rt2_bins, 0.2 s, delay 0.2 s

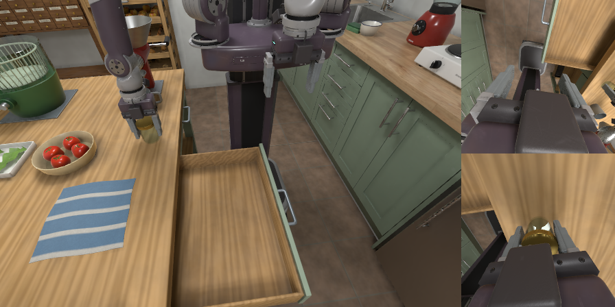R 238 -421 935, 8 1 -100, 4 -100 0, 61. L 350 -15 1113, 0 0 -100, 0 -100 0, 94. Camera 799 -201 1381, -69 6 -72, 12 99 -4

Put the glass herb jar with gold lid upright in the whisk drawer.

0 131 130 146 128 128 128 117 128 128 128 128 128 128 0
